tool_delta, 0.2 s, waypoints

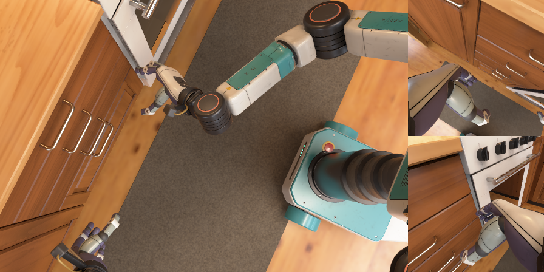R -140 952 198, -75 64 -15, -13 7 99, 89, tips 15 -5 122, 22 99 120, 3 99 123, -12 101 119, -28 98 100. L -207 850 -113, 31 69 66, 70 -63 32, 72, tips 15 -4 122, 21 -91 122, 4 -91 122, -12 -91 119, -28 -92 103. Camera 1671, 1 100 9, 100 -1 0

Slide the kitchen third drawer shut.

done
